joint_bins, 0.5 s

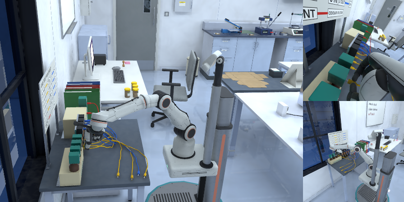R joints -30 34 64 -75 112 92, 700 192 144, 26 0 -97, -1 -100 0, 0, tips 24 53 154, 26 79 156, 9 64 89, -14 61 79, -31 59 71. Torso joints 347. Base. Camera 560 1735 1109, -14 -91 -40, -99 13 4

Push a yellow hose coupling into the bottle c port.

130 149 95 115 157 117 0 128 131 126 128 125 126 128 128 128 128 128 128 128 128 128 128 128 128 128
